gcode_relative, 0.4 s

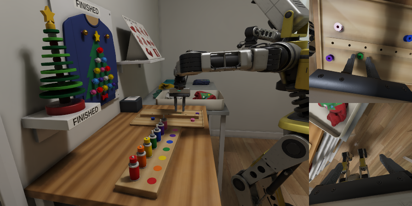R 306 -151 245, 0 0 -100, 0 -100 0, 110. L 427 335 45, -8 10 -99, 80 60 0, 32. Base. Camera -279 989 356, 80 -54 -27, -58 -82 -5

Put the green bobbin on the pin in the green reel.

T2 G91 G1 X-0.1 Y-0.2 Z-22.8
